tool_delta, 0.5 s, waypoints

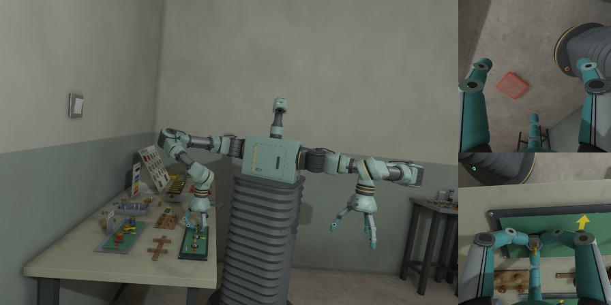R -87 467 1069, 0 100 0, -49 0 -87, 23, tips 0 -20 133, 17 9 133, -17 10 133. L 503 338 881, 0 100 0, -93 0 37, 142, tips 0 82 147, 71 -41 147, -71 -41 147. Base. Camera 488, 1 11 99, 99 -11 0

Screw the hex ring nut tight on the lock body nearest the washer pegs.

R500499501500501626482t500518487i474486477m525485478 L500500500 B500500500
